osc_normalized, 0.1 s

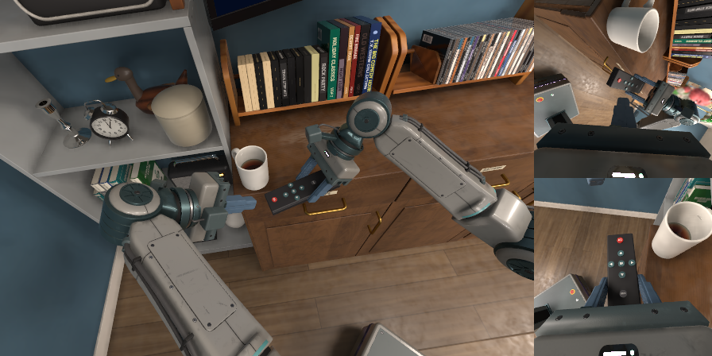R 625 -205 75, 28 45 -85, 85 -52 1, 52. L 679 -70 145, -31 -73 -62, 4 -66 75, 0. Camera 478 76 577, 39 -41 -83, -79 -61 -8

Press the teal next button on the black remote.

[0.004, -0.143, -0.022, 0.007, -0.010, -0.060, 0.24, -0.026, 0.098, 0.005, -0.001, -0.024, 0.035, 0.27]
